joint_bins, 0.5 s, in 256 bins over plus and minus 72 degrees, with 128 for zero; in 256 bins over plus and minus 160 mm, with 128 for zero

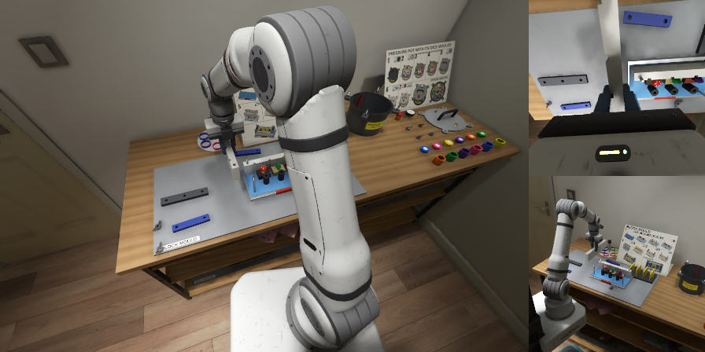R joints -24 24 100 0 56 10, 541 210 171, -1 0 -100, 23 -97 0, 22. Torso joints 452. Base. Camera 0 142 678, 63 -6 -77, -10 -99 0

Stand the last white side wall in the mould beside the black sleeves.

138 116 141 128 127 178 27 128 128 128 128
